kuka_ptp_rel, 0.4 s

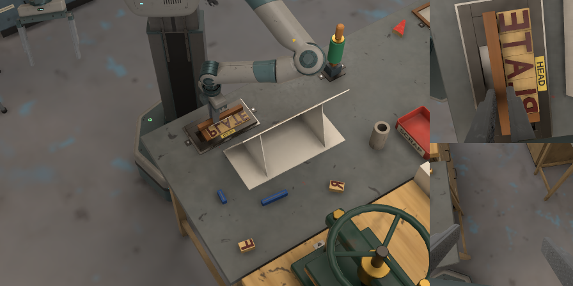R joints -9 129 34 135 -75 56 -124, 489 -278 1400, 52 9 -85, 17 -98 0, 128. L joints 64 42 -106 133 -128 81 38, 362 173 906, 0 0 -100, 86 52 0, 17. Torso joints 883. Base. Camera 1621 287 2682, -54 -5 -84, -2 100 -5

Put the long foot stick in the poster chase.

R: PTP_REL {A1 -0.02, A2 0.06, A3 0.03, A4 0.00, A5 0.01, A6 -0.02, A7 0.04}
L: PTP_REL {A1 -0.61, A2 1.59, A3 0.10, A4 0.12, A5 -1.40, A6 -2.12, A7 -1.13}
L: GRIP(0.0)
